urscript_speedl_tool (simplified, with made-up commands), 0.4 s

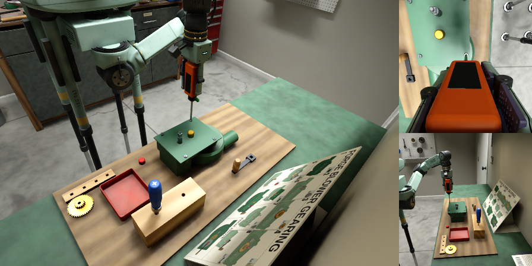R 8 373 624, 1 100 -1, -65 2 76, 41. Camera 623, 5 68 73, 100 -8 0

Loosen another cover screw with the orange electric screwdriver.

speedl(in_tool([0.000, 0.001, 0.004, 0.00, 0.00, 0.00]), a=5)
rq_move(187)
